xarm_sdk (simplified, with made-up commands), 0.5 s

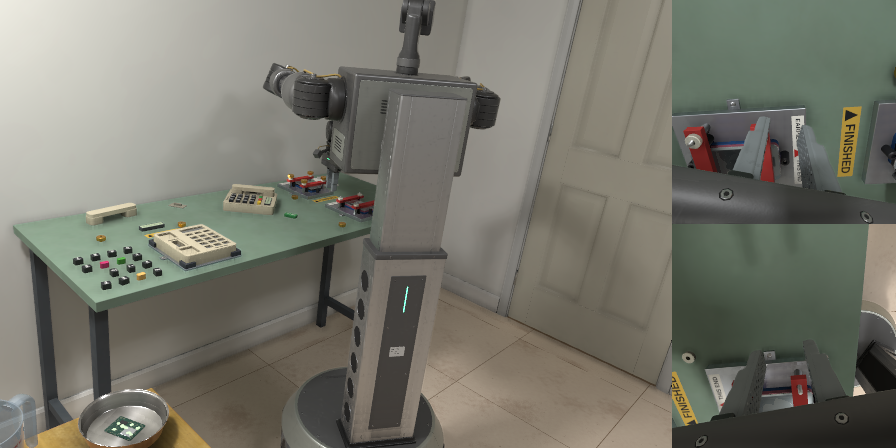R 489 -160 96, -1 0 -100, -79 -62 0, 38. L 467 66 92, 1 0 -100, 97 24 1, 28. Base. Camera -1465 615 692, 90 -27 -35, -25 -96 10
right.set_servo_cartesian([488.7, -159.9, 96.4, 179.7, 0.3, -52.0])
right.set_gripper_position(292)
left.set_servo_cartesian([467.3, 65.5, 92.4, 179.5, 0.1, 103.7])
left.set_gripper_position(219)
base.move(0.0, 0.0, 0.0)

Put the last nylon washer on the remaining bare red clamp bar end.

right.set_servo_cartesian([583.4, -65.5, 69.2, 180.0, 0.1, -48.4])
left.set_servo_cartesian([417.5, 213.7, 91.1, 180.2, -0.2, 107.5])
left.set_gripper_position(354)
